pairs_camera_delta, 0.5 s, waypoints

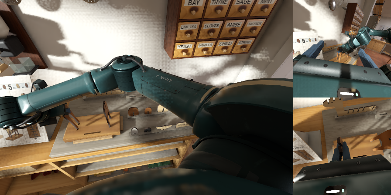R -327 56 502, -1 10 100, 98 -21 3, 5. L -490 69 305, 69 -57 45, 72 47 -50, 110. Base. Head -40 44. Camera 539, 0 -72 -69

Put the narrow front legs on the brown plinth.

R: position x=+0 y=+3 z=+3 rotation rx=-0.1 ry=-0.2 rz=-0.1 grip=-5 | L: position x=+0 y=+0 z=+0 rotation rx=-0.4 ry=-0.8 rz=+0.0 | base forward=+0 left=+0 turn_left=+0.0
